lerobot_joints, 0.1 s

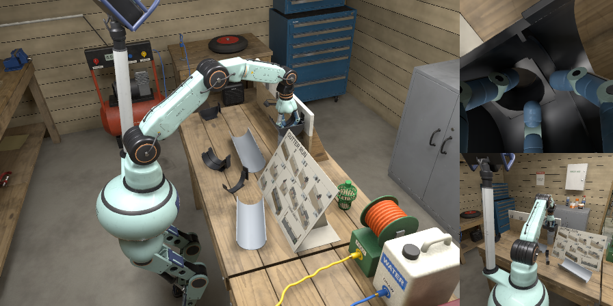R joints -13 43 60 -2 66 -17, 612 136 210, 4 0 -100, 86 50 4, 32, tips 0 -27 147, 21 11 145, -20 7 145. Torso joints 261. Base. Camera 54 -1153 1068, 17 80 -58, 96 -26 -6
{"j1.pos": -12.5, "j2.pos": 42.8, "j3.pos": 60.4, "j4.pos": -2.5, "j5.pos": 66.4, "j6.pos": -16.8, "grip.pos": 22, "thumb_x.pos": 0.0, "thumb_y.pos": -27.3, "thumb_z.pos": 146.9, "index_x.pos": 20.8, "index_y.pos": 10.9, "index_z.pos": 144.5, "middle_x.pos": -19.8, "middle_y.pos": 6.6, "middle_z.pos": 144.6, "t1.pos": 261.3, "forward.pos": 0.0, "left.pos": 0.0, "turn_left.pos": 0.0}

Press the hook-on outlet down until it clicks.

{"j1.pos": -12.0, "j2.pos": 47.3, "j3.pos": 55.2, "j4.pos": -1.6, "j5.pos": 69.6, "j6.pos": -18.3, "grip.pos": 31, "thumb_x.pos": 0.0, "thumb_y.pos": -27.3, "thumb_z.pos": 147.0, "index_x.pos": 25.8, "index_y.pos": 15.9, "index_z.pos": 147.5, "middle_x.pos": -28.8, "middle_y.pos": 19.6, "middle_z.pos": 148.6, "t1.pos": 260.6, "forward.pos": 0.2, "left.pos": 0.0, "turn_left.pos": 0.0}
